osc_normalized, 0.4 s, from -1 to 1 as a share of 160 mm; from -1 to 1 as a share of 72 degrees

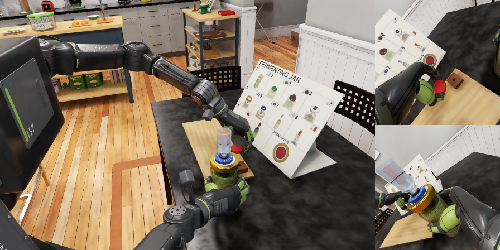R 519 19 90, 18 95 -27, 98 -18 0, 69, tips 15 6 125, 21 89 126, 4 90 126, -12 91 122, -28 87 109. L 601 188 73, 1 0 -100, -97 24 -1, 33, tips 15 -21 124, 24 -69 125, 6 -71 125, -10 -40 59, -21 -40 53. Base. Camera 390 -559 610, 6 87 -50, 99 -10 -7

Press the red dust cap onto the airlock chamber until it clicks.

[0.000, 0.000, 0.000, 0.000, 0.000, 0.000, -0.14, 0.000, 0.000, 0.000, 0.000, 0.000, 0.000, 0.000, 0.000, 0.000, 0.000, 0.000, 0.000, 0.000, 0.000, 0.000, -0.104, -0.219, 0.492, -0.003, -0.002, -0.062, 0.61, -0.003, 0.036, 0.013, 0.000, -0.014, 0.003, 0.002, -0.014, 0.002, 0.002, -0.005, -0.010, -0.003, -0.007, -0.006, 0.000, 0.000, 0.000]
